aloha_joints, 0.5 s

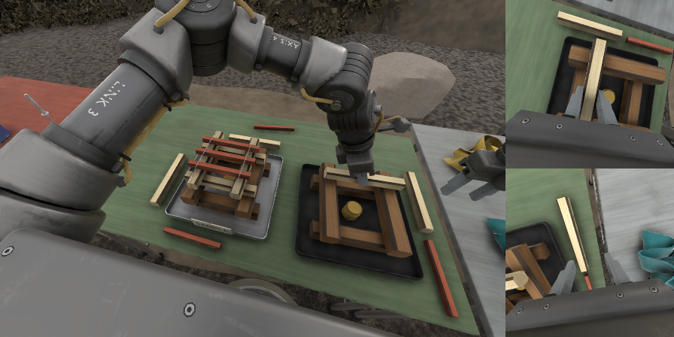R joints 129 51 -136 109 -69 18 -40, 480 -421 111, 0 0 -100, 1 -100 0, 54. L joints 108 -9 -108 88 -42 12 -73, 471 -189 113, 2 -47 -88, -100 -4 0, 25. Torso joints 613. Base. Camera 123 18 521, 59 15 -79, 24 -97 0
[1.893, -0.156, -1.878, 1.535, -0.728, 0.214, -1.268, 0.23, 2.252, 0.893, -2.372, 1.894, -1.213, 0.309, -0.692, 0.49, 0.613, 0.000, 0.000, 0.000]

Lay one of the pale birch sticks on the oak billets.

[1.876, -0.158, -1.888, 1.535, -0.722, 0.199, -1.275, 0.37, 2.252, 0.893, -2.372, 1.894, -1.213, 0.309, -0.692, 0.49, 0.613, 0.000, 0.000, 0.000]
